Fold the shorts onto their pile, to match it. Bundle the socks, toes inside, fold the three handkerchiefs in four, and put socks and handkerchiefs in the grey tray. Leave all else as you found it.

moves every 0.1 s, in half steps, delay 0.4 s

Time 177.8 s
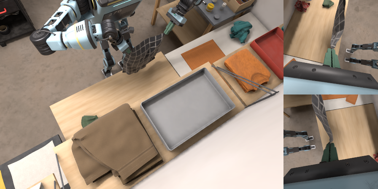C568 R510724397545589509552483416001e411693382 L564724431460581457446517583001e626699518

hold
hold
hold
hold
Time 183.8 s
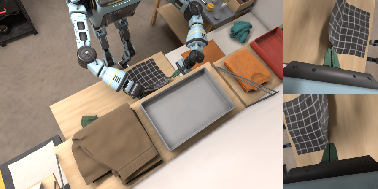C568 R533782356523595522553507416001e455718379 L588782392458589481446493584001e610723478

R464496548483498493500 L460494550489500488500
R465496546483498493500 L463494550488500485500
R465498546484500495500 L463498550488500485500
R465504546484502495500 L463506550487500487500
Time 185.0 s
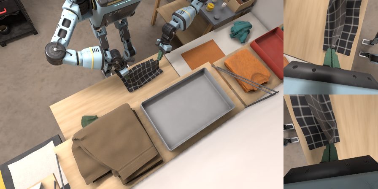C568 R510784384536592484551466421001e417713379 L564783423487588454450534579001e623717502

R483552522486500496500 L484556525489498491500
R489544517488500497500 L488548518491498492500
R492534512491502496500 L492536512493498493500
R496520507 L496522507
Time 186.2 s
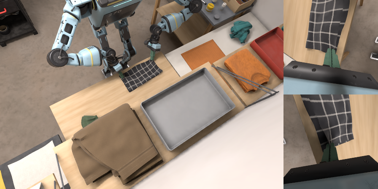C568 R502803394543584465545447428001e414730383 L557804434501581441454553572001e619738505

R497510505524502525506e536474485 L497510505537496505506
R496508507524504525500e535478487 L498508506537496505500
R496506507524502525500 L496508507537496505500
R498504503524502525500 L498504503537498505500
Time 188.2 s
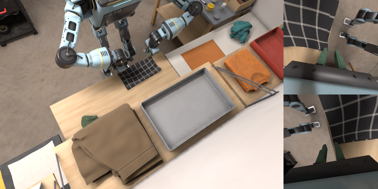C568 R494800406495600507553508416024e428719378 L551800445495600507447492584024e614727485

hold
B500500499
R500500500 B502504492
B506511480
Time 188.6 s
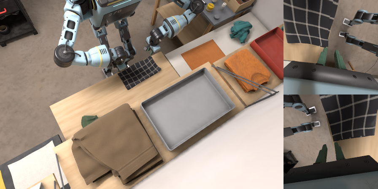C568 R494793405495600507553509416024e427715377 L551794444496600508447491584024e615723485

B511518465
B514524453
B517528445
B518531440
B518531439
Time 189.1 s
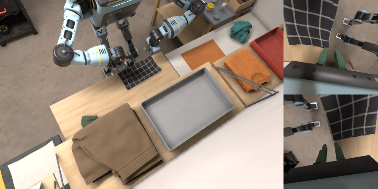C568 R493793405495600507551509414024e426715379 L551794442496600508449491586024e616723481

B517528443
B516525450
R498500499 B512520461
B508513474
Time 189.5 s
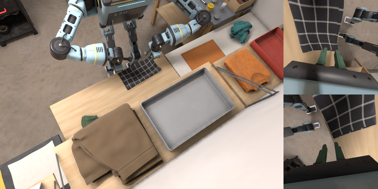C568 R491793404497600508536509407024e420715390 L554794432497600509464491593024e624723459

B503506488
hold
hold
hold
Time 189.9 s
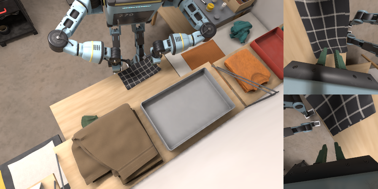C568 R489793404498600509521509403024e416715401 L556794421498600509478491597024e628723438

hold
R501498498500508500500 L503496495499508502500
R500498500498516499503 L501492491501516503503
R502496501497524498500 L500488486501524503500
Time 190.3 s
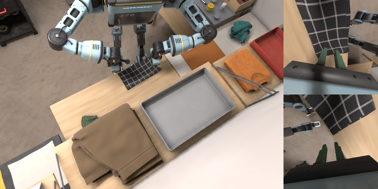C568 R488793404498600509519509402024e416715402 L555794420499600509480491598024e629723435

R503496499497532498500 L500488481499530504500
R504496498496534499500 L498488477499534504500
R504496498496534499500 L494488477501536506500
R503496499497534498500 L490488475501534506500
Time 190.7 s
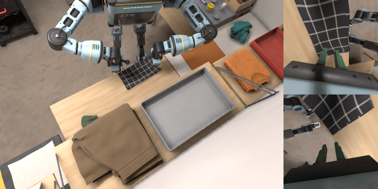C568 R488793404499600508513508401027e415715402 L555793419498600509486491599027e629723435

R501496498497536498500 L486490474499534504500
R504498498497536498500e496498502 L481492474498534506500
R504498498495534497500 L481494474500534507500
R507498497494534498500 L480494472499534504500
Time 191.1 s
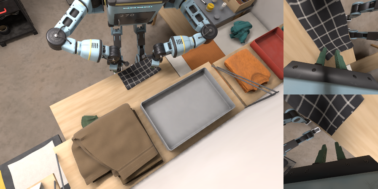C568 R489792404502600505489505401027e414716403 L555790414497599510512490599027e628721434

R506498499496534499503 L475496472499534504503
R505498496497534498500 L472494470499534504500e468494479
R505500496497534498500 L470496469499534504500e464496479
R505500496497534498500 L469496468501534506500e464498481
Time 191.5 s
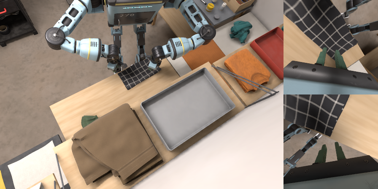C568 R490791403505600501462503407027e412716404 L551788408495599511538491592027e624720431

R505498496497534498500 L468498469500534507500e464500481
R504498498497534498500 L465498470498534506500
R506500499496534499500 L463498469499534504500
R507498497494534498500e509502497 L463498466499534504500
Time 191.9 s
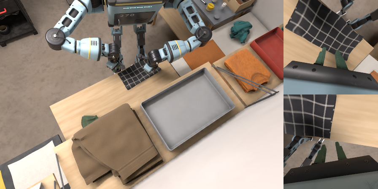C568 R491791402506600497439501421030e413718404 L545787402496599513561493579030e617719426

R505500496495534497500 L461502468498534506500
R505500496497534498500 L461500468498534506500
R505502496497532498500 L459502468499530504500
R508504495497518498500 L455504466502516504500
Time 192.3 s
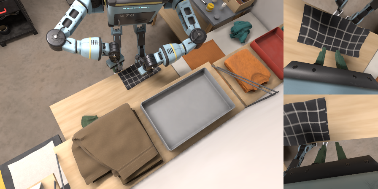C568 R492791402506600493420500440030e413720404 L538787395495599515580495560030e608720422

R509508497498500496500 L452514464503500502500
R510518495497484493500 L441530462503484499500
R509526497497474493500 L437542461504474498500
R507526497498474496500 L444540468504474498500
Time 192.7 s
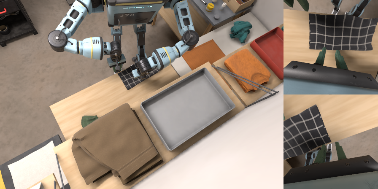C568 R493791401505599488407500462030e415721403 L529787387495599516593498538030e596721419

R507518497499482497500 L460530477503480499500
R506508499499490497500 L480516487500490500500
hold
R500500500500500500500
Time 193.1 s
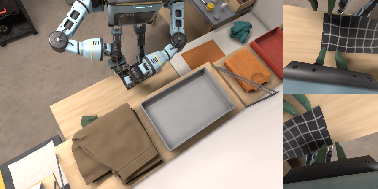C568 R495794400510599487411503454030e415723404 L517793379493598519589497545030e578726417

hold
hold
hold
R502506501e502496497 L500508500
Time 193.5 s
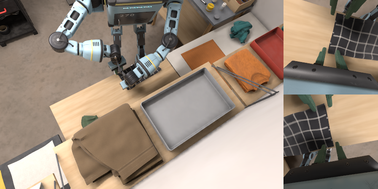C568 R496797400513598487416504446030e414724404 L511797376492598520585496553030e569728419

R502514501 L502514501
R501520498 L502522501
R504524498501500498500 L503526499501498498500
R504528498 L504530501e486508503
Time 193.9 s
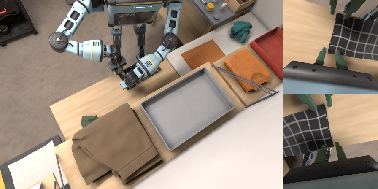C568 R496797400513598487416504447030e414724404 L511797375492598519585496553030e569728418

R504528498501500498500 L503530502501500498500
R503522499 L502522501
R501514498 L502516501
R500508500
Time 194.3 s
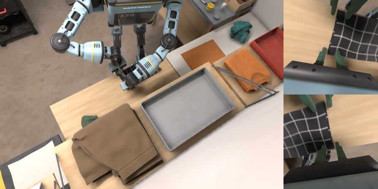C568 R497802399513598488416505447030e415726404 L512802376492598520584495554030e568731419

L500506500
hold
hold
R503504502502500497493 L503506502501500498494
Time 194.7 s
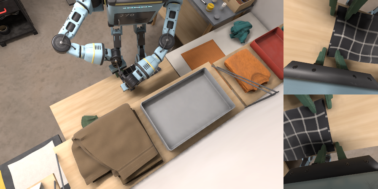C568 R497805399514598488416505447030e416728404 L512806376493598520584495553030e566732420

R507504504503500495485 L507506504502500497486
R510506507503500495500 L511506505504500493500
R512504508504500493491 L511506505504500493491
R513504509507500490500 L513506506505500492500
R510504507507500490495 L513506506505500492495
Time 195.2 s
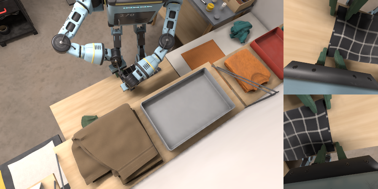C568 R497805399514598488416506447024e416728404 L512806376494598520584494553019e566732420

R510506507504500493495 L508506505504500493500
L508508503
R504506505 L506508502
hold
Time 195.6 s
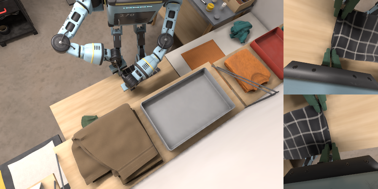C568 R499805400519598491416512447003e415729405 L514806377499597524584488553002e564732420

hold
hold
hold
R507492507502500501500 L509492504500500500500
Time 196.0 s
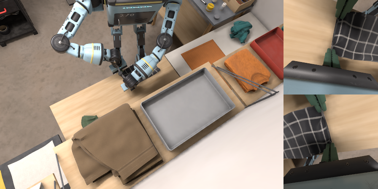C568 R500805400521597492416513447002e415729405 L515806377500597525584486553002e563732420

R511476509501500503500 L514476507498500503500
R515456510497500505500 L516454508496500507500
R520444513496500507500e529470478 L520440513496500507500
R524442518495498508500 L525436516496500507500e578464491
R527444520495498508500 L530440520496500509500e580464495
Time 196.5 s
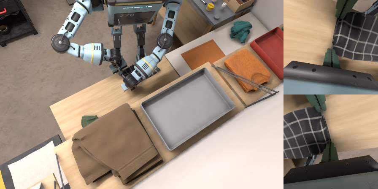C568 R500805401520598492416513447002e415729405 L515805378500597525584486553002e565732420

R535448523496500509500 L535444523495500511500
R540454526495500511500 L540450526495500511500
R545462530493500510500 L545458530495500508500
R547470533493500510500 L549466532495500508500
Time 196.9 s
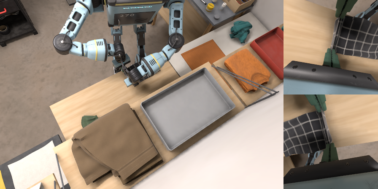C568 R505794404516598489416507447002e421724401 L520794381496598521584492553002e580726418

R549474535495500508500 L552472534496500509500
R551478536496500509500e590484490 L554476535496500509500e578488530
R554482535496500509500 L554480538495500508500e578486534
R555486536495500508500 L556484539495500508500
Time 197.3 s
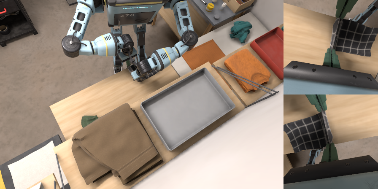C568 R513783410509598484416499446002e435720395 L528784387488598516585501553002e599721419

R554494538495500508500 L556492539495500508500
R552502534495500508500 L554502535495500508500
R547520533495500508500 L550520533495500508500
R542538530495500508500 L545536530496500509500
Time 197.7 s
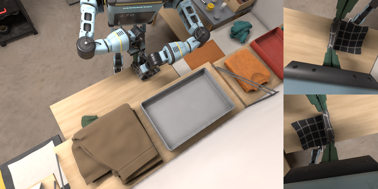C568 R525778418502598480416491447002e455717393 L539778395482597513584509553002e616718426

R539548525496500507500 L539546528497500508500
R535550523496500507500 L536550526496500507500
R533552522496500507500e556522527 L535552523493500507500e535518545
R532552521496498507500 L535554523495500508500
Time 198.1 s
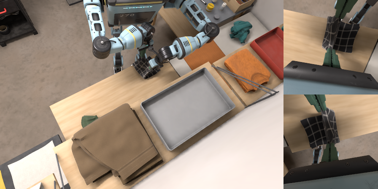C568 R536779426495597476417483448002e475718396 L551779403475597508583517553002e631720436

R530552520496498507500 L533554522496500507500
R528554519496500507500 L528554519496500507500
R522544514497500505500 L522544514496500507500
R515532510498500503500e519528522 L518532509
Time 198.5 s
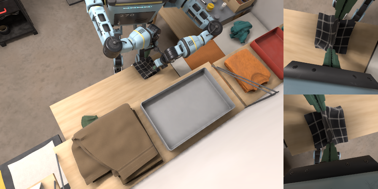C568 R544790431489596473418476448002e489724402 L559790408469595505582524552002e640725446

R507518504e507522512 L509516504
R502506501 L502506501
hold
hold
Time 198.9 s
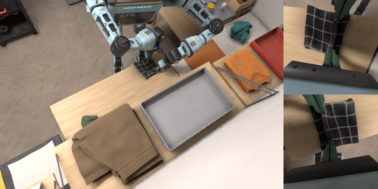C568 R550801435484594470419470449002e498730409 L565801413464593502581530551002e645730455

hold
R505500503503500495500 L505500503503500495500
R510502507508500488514 L510502507508500488514
R512502508511500483500 L512502508511500483500
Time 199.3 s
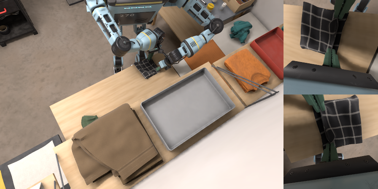C568 R551804436484594469419469449002e499733410 L566804413464593502581530551002e646731456

R513500509510500480519 L513502509512500482516
R512500508511500479500 L512502508513500480500
R510502507513500480500 L510506507513500480500
R510502507512500482500 L510504507510500480500
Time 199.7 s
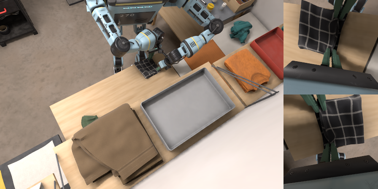C568 R553804437489596473418476448012e497733409 L568804414469595505582524552015e645730455

R515500510510500485500 L515500510508500484500
R518496512 L518496512505500492500
R518490512 L518490512e511486509
R515474510500500500500 L515476510e515476510
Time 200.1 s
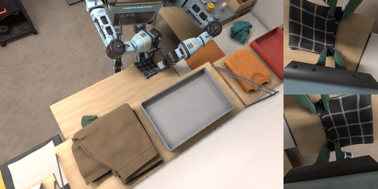C568 R555804438504598482416494447023e491736406 L571805416484598514584506554024e642729450

R510458507 L510458507e515476510
R505436503 L507436504e513472509
R503424499 L502422501e511464505
R500450500 L500450500
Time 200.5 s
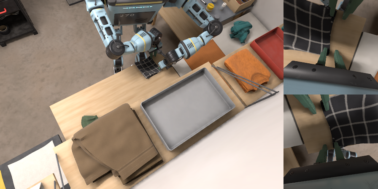C568 R559802441509598485415500447023e490737406 L574803418489598517584500554024e642728449

R500484500 L500484500
hold
hold
hold
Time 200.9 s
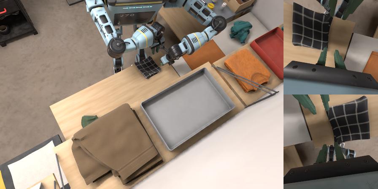C568 R560788441510598485415500447023e492731405 L575789419489598517584500554024e645721451

hold
hold
R497500501
L499500502
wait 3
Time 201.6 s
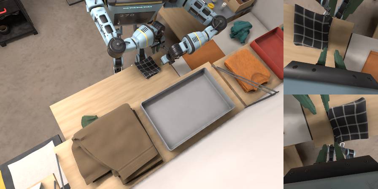C568 R560788441509598485415500447023e492730405 L575788419489598517584500554024e645720451

B500499501
B502496503
B504492507
B506487510
B508483513
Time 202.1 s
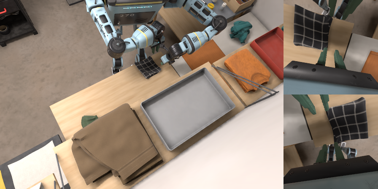C568 R560788442509598485415500447023e492730405 L575788419489598517584500554024e645720451

L498500499 B510479516
B511476519
B513473522
B514471524
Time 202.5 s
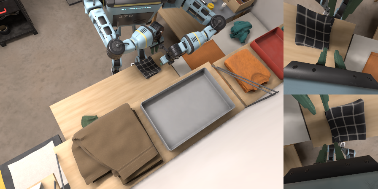C568 R557788440509598485417500445023e491730402 L573788418488598517583500556024e643720451

B515469526
B516467527
B517465528
B518464529
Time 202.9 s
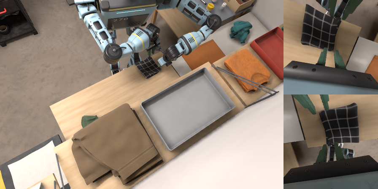C568 R551788435510598486420500440023e487730394 L569788415487598516579500561024e636720452

B518463530
B518463529
B518464529
B517466528
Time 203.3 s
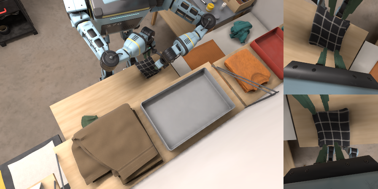C568 R543788429512598487426500433023e483730383 L563788410486598515574500567024e627720453

B516467527
B516468526
B515471524
B513474521
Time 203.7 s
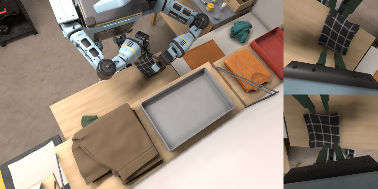C568 R536788421513598488432500427023e480730369 L556788403485598514568500574024e617720452

B511477519
B509480516
B507484513
B506488510
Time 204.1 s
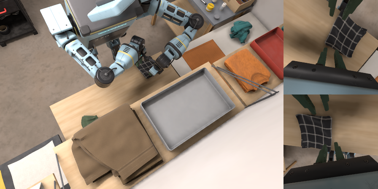C568 R530788413514598489438500421023e478730357 L552788397484598513562500579024e608720451

B504492506
B502496503
hold
hold
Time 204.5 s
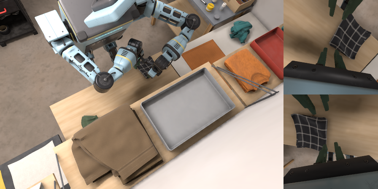C568 R527788409514598490442500419023e478730350 L549788394483598512558500582024e602720450

hold
hold
R496502488500498500500 L499496497501494503500
R491502473498496499500 L502492494501486506504
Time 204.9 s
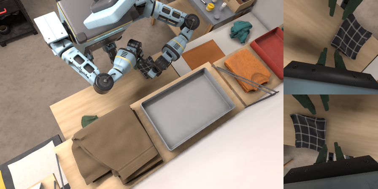C568 R526788408514598490443500418023e478730348 L549788393483598512557500582024e601720449

R487504458499494497500 L504490491502476508500
R485506447499492497500 L502488489502470511500
R484506440499492497500 L503486488503468514500
R486504438498492499500 L503486488503468514505
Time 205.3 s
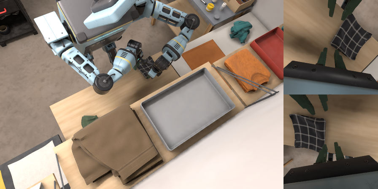C568 R526788406514598490443500418023e477730347 L549788393481598512554500584025e601720450

R487506436498492499500 L502486487504470512500
R488506435499492497500 L500486488502468511500
R489506433499492497500e452484464 L502486489501468513500
R491504434498492499500 L501486491503470514504
